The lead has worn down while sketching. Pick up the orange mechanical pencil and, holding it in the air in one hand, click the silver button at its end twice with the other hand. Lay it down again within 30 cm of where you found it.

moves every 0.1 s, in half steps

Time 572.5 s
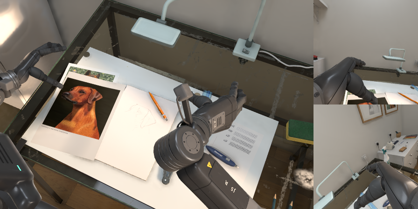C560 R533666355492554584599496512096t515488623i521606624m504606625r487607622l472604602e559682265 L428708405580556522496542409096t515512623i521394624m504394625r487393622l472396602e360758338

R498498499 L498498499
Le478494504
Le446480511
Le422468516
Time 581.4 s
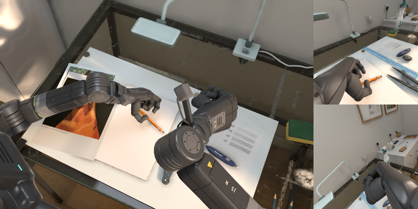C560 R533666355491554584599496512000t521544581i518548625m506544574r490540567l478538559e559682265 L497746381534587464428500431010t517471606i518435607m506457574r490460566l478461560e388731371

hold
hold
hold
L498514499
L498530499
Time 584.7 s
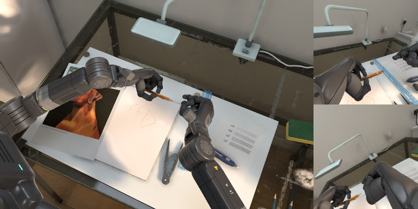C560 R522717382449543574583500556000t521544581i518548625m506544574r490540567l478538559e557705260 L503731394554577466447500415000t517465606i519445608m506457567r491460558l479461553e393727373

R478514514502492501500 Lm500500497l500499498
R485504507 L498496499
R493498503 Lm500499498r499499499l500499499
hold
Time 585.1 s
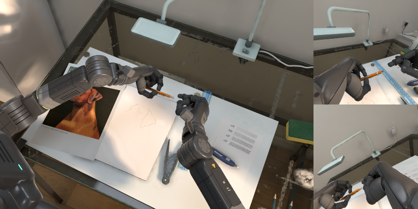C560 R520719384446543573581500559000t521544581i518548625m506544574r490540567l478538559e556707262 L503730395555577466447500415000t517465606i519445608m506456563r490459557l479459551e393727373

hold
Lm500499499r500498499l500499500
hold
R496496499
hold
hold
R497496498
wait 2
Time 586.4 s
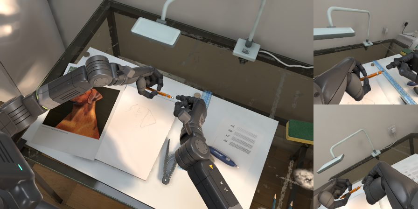C560 R518722384446543573581500559000t521544581i518548625m506544574r490540567l478538559e556709263 L503730395555577466447500415000t517465606i519445608m506455562r490457556l478458551e393727373

R494514498
hold
hold
hold
R489500505
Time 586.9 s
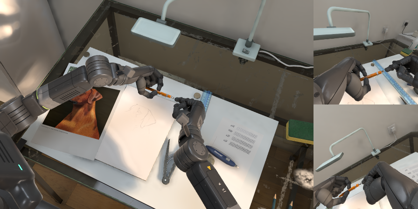C560 R518724384446543573581500559000t521544581i518548625m506544574r490540567l478538559e556709263 L503730395555577466447500415000t517465606i519445608m506455562r490457556l478458551e393727373

R481502509
R478504511
R481502509
R487500505 Lt501493496i501506496
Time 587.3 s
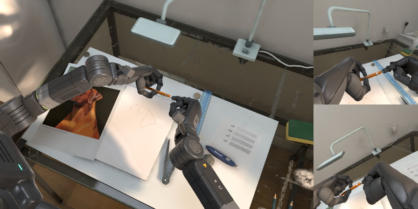C560 R515725386447543573581500559000t521544581i517548625m506544574r490540567l478538559e555711265 L503730395555577466448500415000t517465606i519446608m506455562r490457556l478458551e393727373

Lt502492495i502508495
R492498501502498501500 Lt503490494i502509494
Lt503489494i502510494
Ri499499500 Lt504487493i502512493
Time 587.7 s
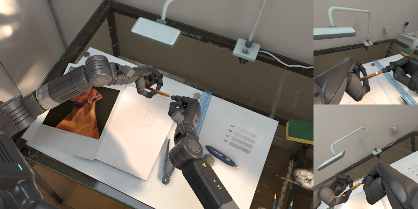C560 R515725386446542573581500559000t521544581i517549625m506544574r490540567l478538559e554711266 L502730395555577466448500415000t516465606i519445608m506455562r490457556l478458551e393727373

hold
R494498498
R498498496
R502496494
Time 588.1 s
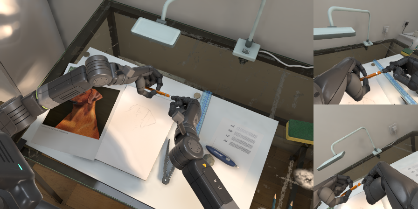C560 R515725386446542573581500559000t521544581i517547624m506544574r490540567l478538559e555711265 L502730395555577466447500415000t516464606i519446608m506455562r490457556l478458551e393727373

R505496493
R506496492
R507496493
R506496495 Lt503491495i502508495
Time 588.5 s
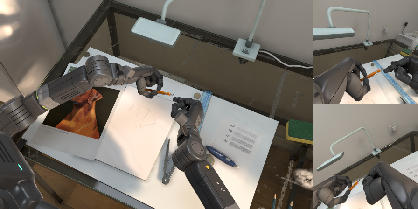C560 R517725384446542573580500560000t521544581i517546624m506544574r490540567l478538559e555710263 L503730395555577466447500415000t517464606i519446608m506455562r490457556l478458551e393727373

R502496497 Lt502495497i501504497l500500499
Ri500502501
hold
hold
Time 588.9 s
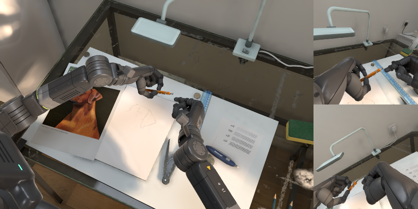C560 R517725384446542573580500560000t521544581i517548625m506544574r490540567l478538559e555710263 L503730395555577466447500415000t518464606i519446607m506455562r490457556l478458550e393727373

R498488503
R497480505
R496476509
R494478508
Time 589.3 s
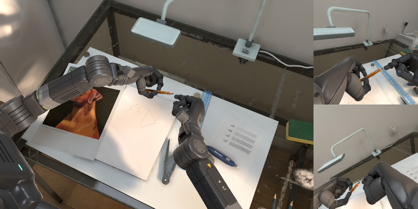C560 R517722385446542573580500559000t521544581i517548625m506544574r490540567l478538559e555709264 L503730395555577466447500415000t518464606i519446607m506455562r490457556l478458550e393727373

hold
R497492500
hold
hold
R498498499
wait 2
R498498499
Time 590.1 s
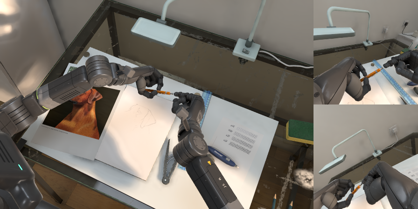C560 R517720386446542573580500559000t521544581i517548625m506544574r490540567l478538559e555709265 L503730395555577466447500415000t518464606i519446607m506455562r490457556l478458550e393727373

hold
R498498499
hold
R498498499
hold
R493500500
R485504504
R478506507
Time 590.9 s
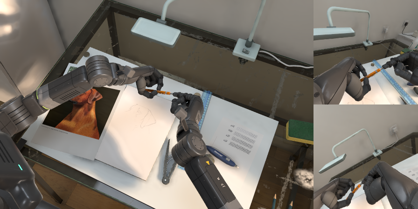C560 R516721386446542573580500559000t521544581i517548625m506544574r490540567l478538559e555709266 L503730395555577466447500415000t518464606i519446607m506455562r490457556l478458550e393727373

R481504506
R485502504i500499500 Lt501494497i501505497
Lt502492496i501506496l501500501
Lt502491496i501508496
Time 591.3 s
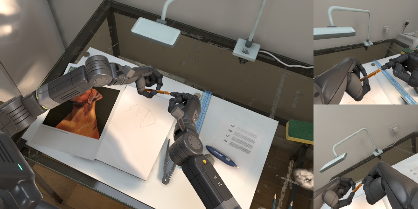C560 R514722387446542573581500559000t521544581i517548625m506544574r490540567l478538559e555711267 L502731395555577466448500415000t517464606i519446607m506455562r490457556l478458550e393727373

Lt503490495i502509495
Lt503489494i502510494
Lt503488493i503512492
R498496499i499502500
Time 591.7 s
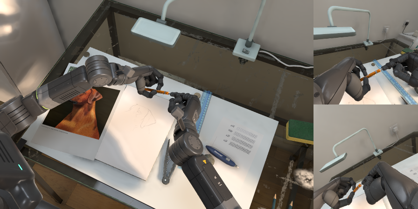C560 R514722387446542573581500559000t521544581i518546624m506544574r490540567l478538559e555711267 L502731395554577466448500415000t517464605i520446608m506455562r490457556l478458551e393727373

R503494495
R509490491i499502501
R512488489 L501496496
R523484484e509474477 L497504493505504506500t503490495i502510493
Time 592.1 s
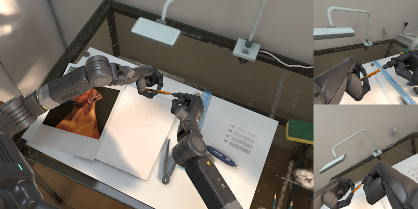C560 R517720385446542573580500560000t521544581i517548625m506544574r490540567l478538559e555709265 L503730395554577466447500415000t517464605i519446608m506455562r490457556l478458551e393727373

R538480478 L494512488512508514500t502494497i501506496
R555474470i500499500 L492516484518512520500t502496498i501505497
R566474466 L491520479518514523500
R567474464 L490520476522516525500
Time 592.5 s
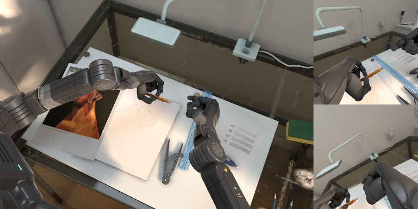C560 R529716380446542573580500559000t521544580i517547624m506544574r490540567l478538559e557702256 L501735392540587472440502420000t518464606i520446608m506455562r490457556l478458551e394724374

R563480466 L488520475522516525500t501495498
R551482472 L488522475522516525500
R537484479 L488522475522516525500
R520490489 L490524476520516527500
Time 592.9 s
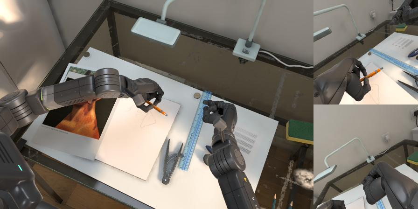C560 R539713374446542573580500559000t521544580i517547624m506544574r490540567l478538559e558696248 L499740387521596483431502428000t518464606i520446608m506455562r490457556l478458551e396722375

L490526476520516527500
L490536476518512520500
R496498499 L490548476511508512500
L490550483505504506500
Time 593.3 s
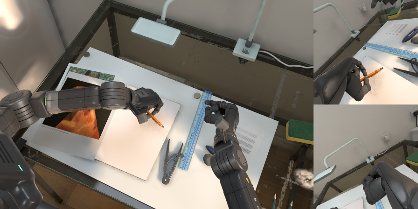C560 R539713374446542573580500560000t521544580i517547624m506544574r490540567l478538559e558695247 L497749383507599491426500433000t518464606i520446608m506455562r490457556l478458551e398721374

L492542490
L495528497
L498518499
L497510500
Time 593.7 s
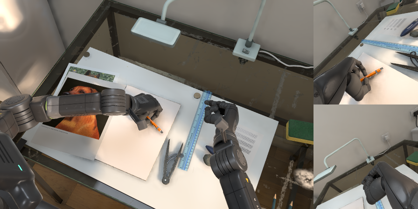C560 R539713374446542573580500559000t521544580i517547624m506544574r490540567l478538559e558695247 L496755382507599492425500434000t518464606i520446608m506455562r490457556l478458551e397725373

L498506499
L498502499
hold
hold
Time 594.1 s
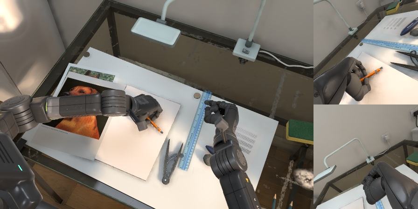C560 R539713374446542573580500559000t521544580i517547624m506544574r490540567l478538559e558695247 L496756382507599492425500434000t518464606i520446608m506455562r490457556l478458551e397725373

hold
Lt501497499i500502499
Lt500499500i500501500
Lt500501500i500499500
Lt500502500i500498500
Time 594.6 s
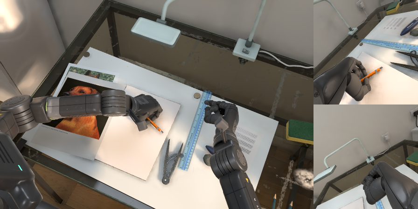C560 R539713374446542573580500559000t521544580i517547624m506544574r490540567l478538559e558695247 L496756382507599492425500434000t518465606i520446608m506455562r490457556l478458551e397725373

Lt500503501i500497500
Lt500503500i500497500
Lt500508501i499490500m500501505r500501502l500500502
Lt499508500i498489500m500501506r500502506l500501504
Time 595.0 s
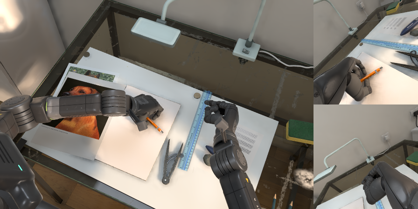C560 R539713374446542573580500559000t521544580i517547624m506544574r490540567l478538559e558695247 L496756382507599492425500434010t518471607i519438608m506456565r490458557l478458552e397725373

Lt499505500m500500506r500501504
Lm500500506r500503504l501502505
Li499499500m500500505r500502504
Lm500501504l500500502
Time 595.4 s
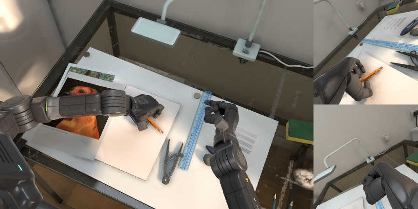C560 R539713374446542573580500559000t521544580i517547624m506544574r490540567l478538559e558695247 L496756382507599492425500434016t517474606i517432608m506456572r490460563l479460557e397725373

L498494499r500500502l500500502
L498486499r500500502
L497472498m500500501e503484510
L494458498r500499501l500501501
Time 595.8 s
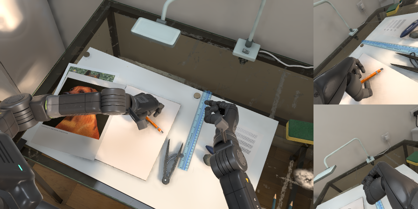C560 R539713374446542573580500559000t521544580i517547624m506544574r490540567l478538559e558695247 L496752382507599492425500434015t517474606i517432608m506457574r490461566l479460559e397724373

L490444498497500498500
L484430491493500493500
L476422488490500490500
L472420488488500489500
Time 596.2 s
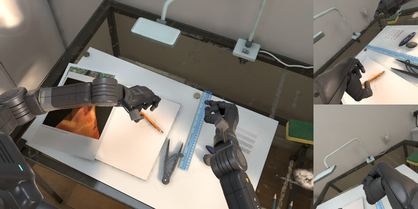C560 R539713374446542573580500560000t521544580i517547624m506544574r490540567l478538559e558695247 L493738380512598487425500433015t517474606i517432608m506457574r490460566l478461560e395720376

L474428489487500491500
L478442489489500492500
L486460492492500494500
L493480495
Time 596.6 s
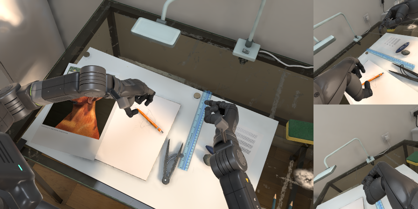C560 R539713374446542573580500560000t521544580i517547624m506544574r490540567l478538559e558695247 L490728378517597481425500433015t517474606i517432608m506457574r490460566l478461560e392718378

hold
hold
hold
hold
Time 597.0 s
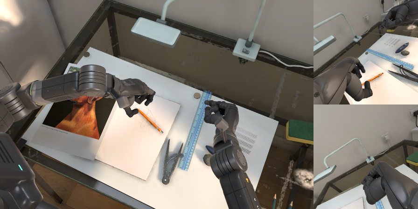C560 R539713374446542573580500559000t521544580i517547624m506544574r490540567l478538559e558695247 L490728378517597480425500434015t517474606i517432608m506457574r490460566l478461560e393718378

hold
hold
hold
hold
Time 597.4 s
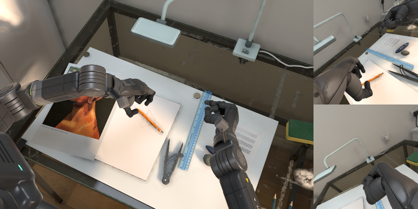C560 R539713374446542573580500559000t521544580i517547624m506544574r490540567l478538559e558695247 L490728378517597480425500434015t517474606i517432608m506457574r490460566l478461560e393718378

done
